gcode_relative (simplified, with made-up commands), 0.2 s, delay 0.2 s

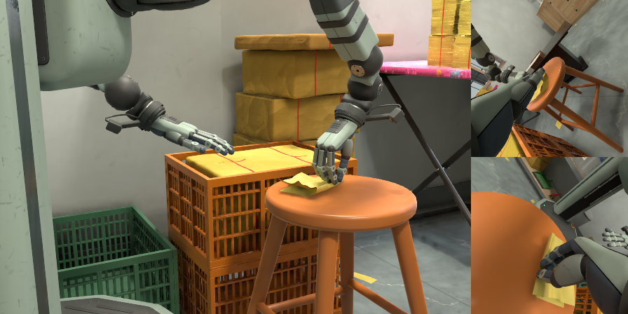R 440 -379 472, 2 -1 -100, -83 56 -2, 5, tips 12 30 105, 18 48 105, 3 48 106, -11 48 102. L 328 -109 500, 6 -23 -97, -10 97 -24, 25, tips 47 -87 62, 22 -121 81, 4 -129 86, -15 -122 81. Camera -587 -531 748, 92 33 -22, 33 -94 -2

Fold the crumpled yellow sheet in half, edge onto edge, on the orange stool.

T1 G91 G1 X-6.9 Y6.3 Z17.1 A0.0 B0.0 C0.0 S4.9
